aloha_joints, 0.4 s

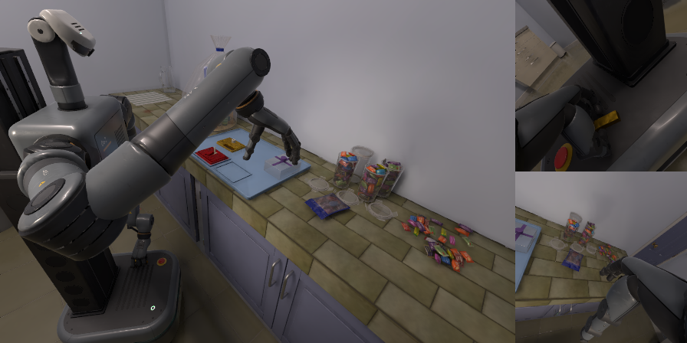R joints 81 78 -44 97 -98 88 -143, 566 -205 1061, 1 0 -100, 100 0 1, 96, tips 17 -11 123, 29 104 124, 6 105 125, -18 105 121. L joints -3 32 -94 58 -3 10 -6, 43 126 253, 0 0 -100, 17 99 0, 15, tips 17 -24 108, 26 -68 109, 6 -44 75, -13 -40 67. Torso joints 486. Base. Camera 423 -712 1345, 19 82 -54, 98 -17 8
[-0.058, 0.566, -1.636, 1.019, -0.049, 0.178, -0.112, 0.16, 0.017, -0.024, 0.108, 0.026, -0.068, 0.109, 0.006, -0.044, 0.075, -0.013, -0.040, 0.067, 1.407, 1.368, -0.768, 1.690, -1.718, 1.534, -2.499, 1.00, 0.017, -0.011, 0.123, 0.029, 0.104, 0.124, 0.006, 0.105, 0.125, -0.018, 0.105, 0.121, 0.486, 0.000, 0.000, 0.000]

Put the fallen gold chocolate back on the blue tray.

[-0.059, 0.565, -1.636, 1.020, -0.049, 0.177, -0.112, 0.08, 0.017, -0.029, 0.107, 0.025, -0.062, 0.109, 0.006, -0.044, 0.075, -0.013, -0.040, 0.066, 1.407, 1.368, -0.768, 1.690, -1.719, 1.534, -2.499, 1.00, 0.017, -0.011, 0.123, 0.029, 0.104, 0.124, 0.006, 0.104, 0.125, -0.018, 0.105, 0.121, 0.486, 0.000, 0.000, 0.000]
